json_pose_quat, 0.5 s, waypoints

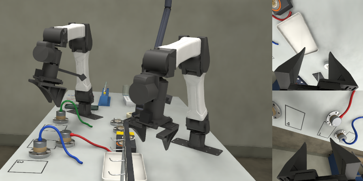R 378 -166 142, 19 -5 -98, 32 95 2, 75. L 399 291 113, -1 -6 -100, -3 100 -6, 75. Camera 1120 664 424, -83 -52 -19, -54 84 8
{"right": {"position": [0.378, -0.166, 0.142], "rotation": [0.101, 0.163, 0.981, -0.009], "gripper": 0.075}, "left": {"position": [0.399, 0.291, 0.113], "rotation": [0.004, 0.013, -0.999, 0.031], "gripper": 0.075}}

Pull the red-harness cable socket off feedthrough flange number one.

{"right": {"position": [0.365, -0.080, 0.131], "rotation": [0.146, 0.293, 0.945, -0.022]}}
